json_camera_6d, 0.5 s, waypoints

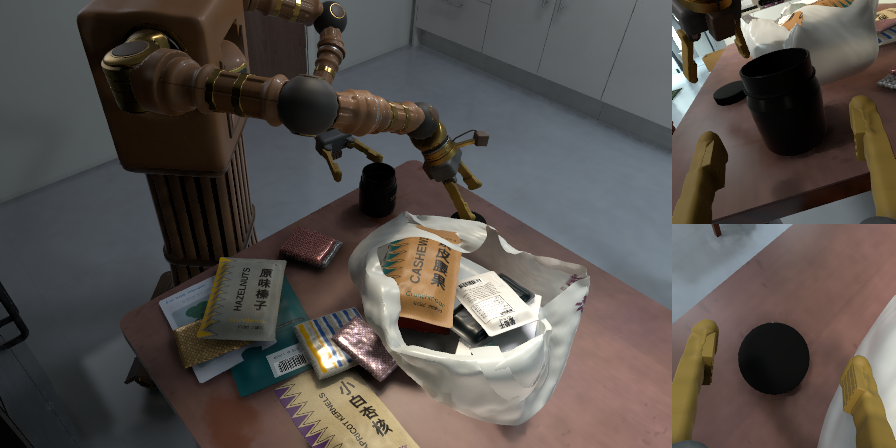R 283 -51 1116, 57 72 39, -31 63 -71, 100. L 51 -132 1225, 54 66 -53, -84 36 -41, 100. Camera 787, 0 -74 -67
{"right": {"position": [0.283, -0.051, 1.116], "rotation": [0.760, -0.280, -0.587, -0.312, 0.635, -0.707], "gripper": 0.100}, "left": {"position": [0.051, -0.132, 1.225], "rotation": [0.076, -0.662, -0.746, -0.837, 0.364, -0.409], "gripper": 0.100}}

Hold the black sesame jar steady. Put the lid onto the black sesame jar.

{"right": {"position": [0.292, -0.006, 1.155], "rotation": [0.758, -0.282, -0.588, -0.312, 0.635, -0.707], "gripper": 0.100}, "left": {"position": [0.097, -0.066, 1.184], "rotation": [0.078, -0.660, -0.747, -0.836, 0.365, -0.409], "gripper": 0.100}}
